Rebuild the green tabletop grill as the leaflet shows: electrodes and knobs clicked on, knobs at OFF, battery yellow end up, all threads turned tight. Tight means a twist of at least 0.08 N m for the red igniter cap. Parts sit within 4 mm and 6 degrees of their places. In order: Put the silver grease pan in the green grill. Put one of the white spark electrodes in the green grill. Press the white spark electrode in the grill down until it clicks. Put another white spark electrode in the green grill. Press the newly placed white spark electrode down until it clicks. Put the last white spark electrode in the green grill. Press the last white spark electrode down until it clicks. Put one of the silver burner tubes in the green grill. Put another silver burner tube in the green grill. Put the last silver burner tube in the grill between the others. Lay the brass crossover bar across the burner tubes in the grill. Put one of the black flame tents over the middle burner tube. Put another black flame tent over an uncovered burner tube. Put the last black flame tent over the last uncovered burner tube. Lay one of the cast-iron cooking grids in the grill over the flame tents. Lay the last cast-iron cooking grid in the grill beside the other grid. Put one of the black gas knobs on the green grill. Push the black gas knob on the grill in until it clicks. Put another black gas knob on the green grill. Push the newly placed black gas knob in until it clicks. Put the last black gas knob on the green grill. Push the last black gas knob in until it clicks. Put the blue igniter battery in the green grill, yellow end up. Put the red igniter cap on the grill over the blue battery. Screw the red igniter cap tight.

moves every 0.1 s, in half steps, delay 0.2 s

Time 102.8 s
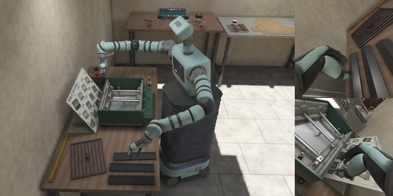C536 R422742656500600500495500400027t512520604i517559605m503559605e480711719 L483761474491599496591510540027t513481605i518441606m503440605e578699500

B494543449
B494548441
B493553435
B493558430
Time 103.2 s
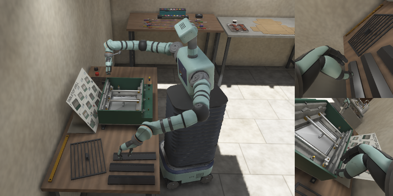C536 R433742662500600500482500402027t512520604i517559605m503559605e498712718 L469761473490599497595510528027t513481605i518441606m503440605e567699488

B493561426
B493564423
B493566421
B493566420
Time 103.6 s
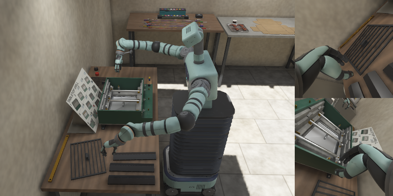C536 R451742671500600500462500408027t512520604i517559605m503559605e527712711 L447761478490599499599510507027t513481605i518441606m503440605e545699472

B493566420
B493565421
B493563424
B493561427
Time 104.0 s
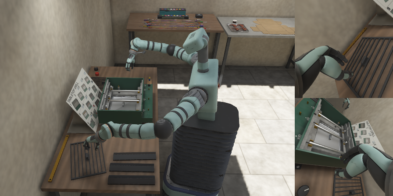C536 R473742674500600500441500420027t512520604i517559605m503559605e556712695 L422761489490599502598510483027t513481605i518441606m503440605e516699459

B493557431
B494552437
B494546444
B495540451
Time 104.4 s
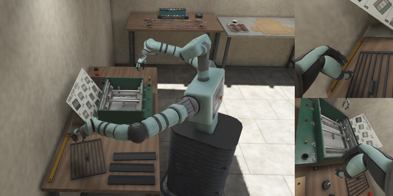C536 R494742673500600500424500435027t512520604i517559605m503559605e580712675 L403761503491599504592510462027t513481605i518441606m503440605e487699454

B495534458
B496527467
B497520476
B498513485
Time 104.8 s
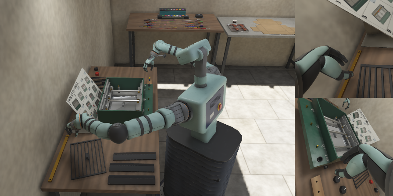C536 R507742670500600500415500447027t512520604i517559605m503559605e593712658 L391762516492599505585510448027t513481605i518441606m503440605e467699454

hold
hold
hold
hold
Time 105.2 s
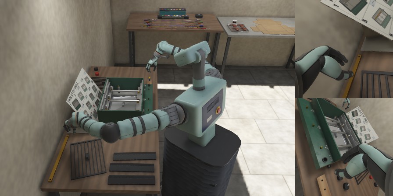C536 R512742668500600500412500452027t512520604i517559605m503559605e596712652 L388762521492599506582510444027t513481605i518441606m503440605e461699454

hold
hold
L508510474500492500500
L512524449501480501500
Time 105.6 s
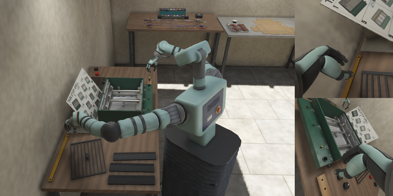C536 R512742669500600500412500452027t512520604i517559605m503559605e596711653 L388761521492599506582510444027t513481605i518441606m503440605e461699454

L506536432501470501500
L497548424500464503500
L481552433500462503500
L463550449500462503500
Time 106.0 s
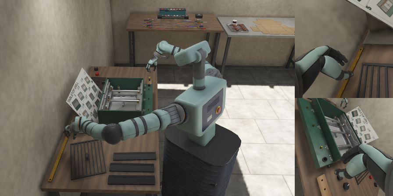C536 R512742668500600500412500452027t512520604i517559605m503559605e596711653 L389767511491599505589511455027t513481605i518441606m503440605e464698450

L442550468500462503500
L431548483500462503500
L440536494500470503500
L455520502499482504500
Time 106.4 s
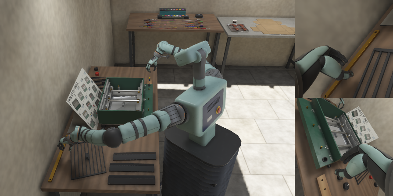C536 R512742668500600500412500452027t512520604i517559605m503559605e596712653 L381779500488599503598512482027t513481605i518441606m503440605e462706452

L477508504
L496498502499496501500
L501494501
hold
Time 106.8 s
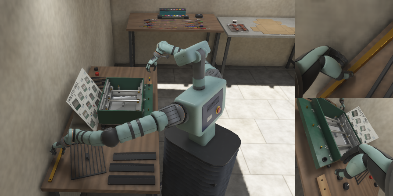C536 R512742668500600500413500452027t512520604i517559605m503559605e596711653 L371785499486599500599514497027t513481605i518441606m503440605e458715462

L501498501
L503508503
L502520504501500501500
L502524504
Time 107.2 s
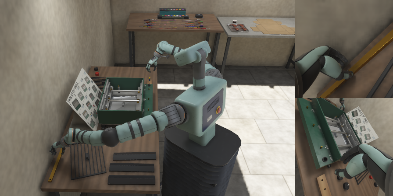C536 R512742668500600500412500452027t512520604i517559605m503559605e596711653 L370785499486599500599514498027t513481605i518441606m503440605e458715462

L502522504
hold
L504500501
hold
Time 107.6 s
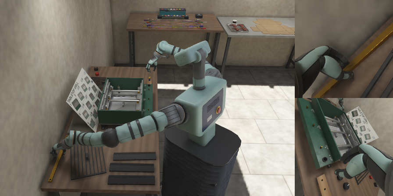C536 R512742668500600500412500452027t512520604i517559605m503559605e596711653 L370790500486599501599514498027t513481605i518441606m503440605e458719465

hold
L501500499500500497500t500501500
L501500499500500494500
L501502499500500494500
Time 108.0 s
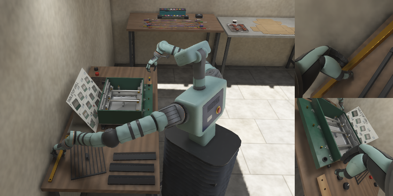C536 R512742668500600500412500452027t512520604i517559605m503559605e596711653 L370791500486599501599514498026t513480605i518441606m503440605e458719465

L501502499500500494500
Lt500502500
hold
L501500499t499503500
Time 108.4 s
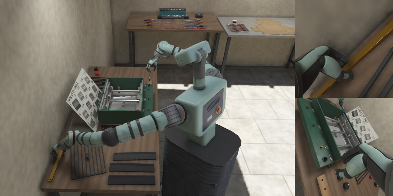C536 R512742668500600500412500452027t512520604i517559605m503559605e596712653 L370791500490600501600510499026t513479604i518441606m503440605e458719466

hold
Lt499499500i500505499m500503500
Lt499496501i500507500m500505500
Lm500505500
Lt500496500i500505500m500506500
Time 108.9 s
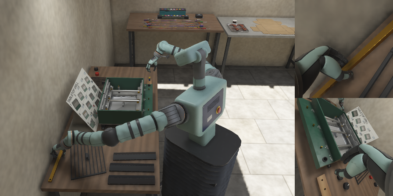C536 R512742668500600500412500452027t512520604i517559605m503559605e596712653 L370791500491600501600509498025t513480604i518443605m503442605e458719467

Lt500494500i500501500m500506500
Lt500493499i500500499m500506499
Lt500495500m500504500
Lt500494498i499505499m501502499
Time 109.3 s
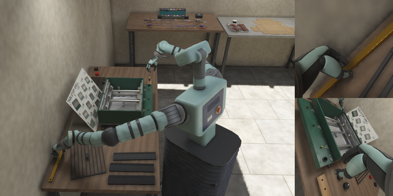C536 R512742668500600500412500452027t512520604i517559605m503559605e596712653 L370791500491600501600509499017t513477605i518448606m503448606e458719467

Lt500489496i499509498m501504498
Lt501485495i499511497m501505497
L501496499i500509497
L506478500
L514454499
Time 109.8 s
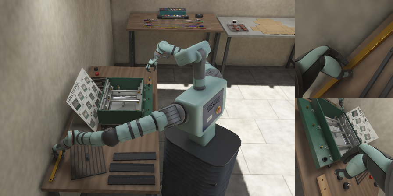C536 R512742668500600500412500452027t512520604i517559605m503559605e596712653 L370791500491600501600509498014t513476605i517450605m504449605e458719467

L532432497
L552418497e512436449
L565410498e519426447
L569410499
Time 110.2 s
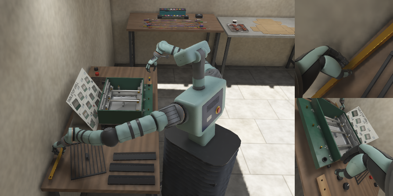C536 R512742668500600500413500452027t512520604i517559605m503559605e596711653 L373784500490600500600510498014t513476605i518450605m504449605e459713461

L571412497
L569414499
L571412503
L572414507
